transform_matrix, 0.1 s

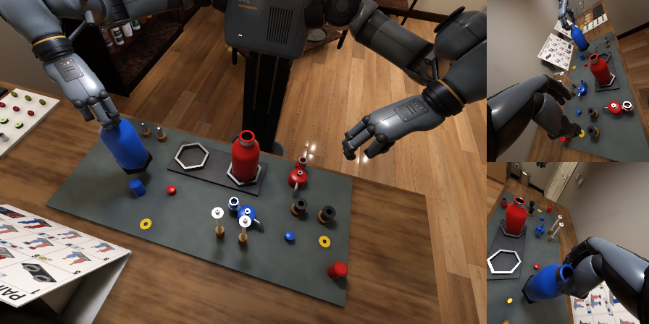R 620 -242 293, 1 -1 -100, 55 83 0, 31, tips 17 22 124, 26 69 124, 6 70 124, -14 43 56. L 538 320 308, 0 -1 -100, -51 86 -1, 54, tips 17 -12 124, 27 -82 125, 6 -82 125, -13 -41 67. Base. Camera 910 147 704, -54 -13 -83, -28 96 4
right matrix: -0.834 0.551 0.006 0.620 0.551 0.834 -0.005 -0.242 -0.008 -0.001 -1.000 0.293; gripper: 0.031; thumb: 0.017 0.022 0.124; index: 0.026 0.069 0.124; middle: 0.006 0.070 0.124; ring: -0.014 0.043 0.056
left matrix: -0.860 -0.511 0.004 0.538 -0.511 0.859 -0.007 0.320 0.000 -0.008 -1.000 0.308; gripper: 0.054; thumb: 0.017 -0.012 0.124; index: 0.027 -0.082 0.125; middle: 0.006 -0.082 0.125; ring: -0.013 -0.041 0.067
base: 0.000 0.000 0.000

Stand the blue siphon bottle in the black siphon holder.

right matrix: -0.826 0.564 -0.002 0.584 0.564 0.826 0.001 -0.203 0.002 0.000 -1.000 0.294; gripper: 0.017; thumb: 0.020 0.048 0.116; index: 0.025 0.055 0.121; middle: 0.006 0.058 0.120; ring: -0.013 0.043 0.056
left matrix: -0.859 -0.511 0.006 0.538 -0.511 0.859 -0.007 0.320 -0.002 -0.009 -1.000 0.308; thumb: 0.017 -0.011 0.124; ring: -0.013 -0.041 0.066
